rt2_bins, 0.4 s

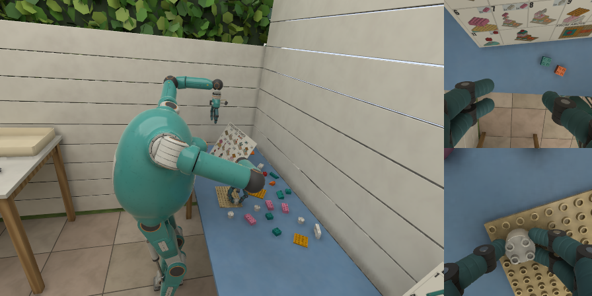R 385 -19 27, 0 1 -100, -94 33 1, 22, tips 0 -20 145, 12 19 146, -12 21 146. L 338 468 333, 0 0 -100, 0 -100 0, 50, tips 0 34 146, 12 -33 147, -12 -33 147. Base. Camera -15 -989 827, 25 87 -42, 97 -24 9

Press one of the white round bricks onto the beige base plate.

0 129 129 134 129 127 128 212 128 113 133 128 139 131 128 142 132 128 128 128 128 128 128 153 128 128 128 128 128 128 128 128 128 128 128 128
